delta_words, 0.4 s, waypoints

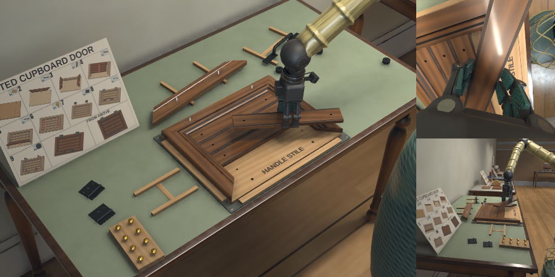R 253 1262 1375, 1 100 0, 10 0 -99, 56. Base. Camera 1361, 1 70 71, 100 -1 0

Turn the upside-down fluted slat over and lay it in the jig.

R left 28 down 9 near 62 ccw 26 close 12 B500500500
